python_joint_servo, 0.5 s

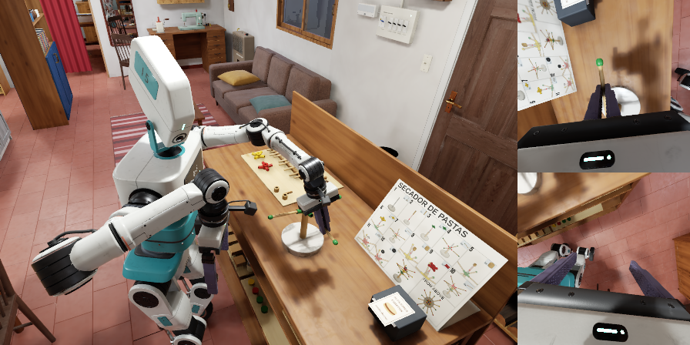R joints 0 116 31 122 -51 99 -137, 295 -327 290, 0 0 -100, 0 -100 0, 128. L joints 105 -6 -101 52 95 -83 -5, 599 -40 180, 28 4 -96, -84 -46 -26, 9. Torso joints 378. Base. Camera 449 -853 949, -8 82 -56, 99 11 1
right.servo_j([-0.005, 2.028, 0.547, 2.127, -0.892, 1.732, -2.398])
right.gripper.move(0.128)
left.servo_j([1.840, -0.105, -1.756, 0.907, 1.653, -1.453, -0.079])
left.gripper.move(0.009)
torso.move(0.378)
base.move(0.000, 0.000, 0.000)

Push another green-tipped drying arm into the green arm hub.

left.servo_j([1.831, -0.092, -1.759, 0.929, 1.644, -1.443, -0.066])
left.gripper.move(0.000)
